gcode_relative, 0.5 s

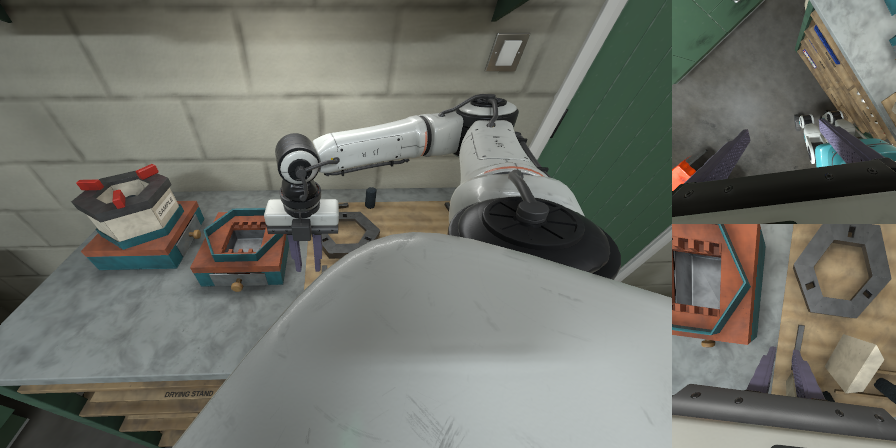R 335 -369 909, 2 -2 -100, -87 -48 -1, 30. L 347 311 1255, 0 0 -100, 0 -100 0, 128. Base. Head -62 41. Camera 109 -74 1350, 35 -66 -66, -88 -47 0

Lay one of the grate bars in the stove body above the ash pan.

T1 G91 G1 X-23.7 Y-16.3 Z-23.9 A0.4 B0.0 C0.0 S30.4
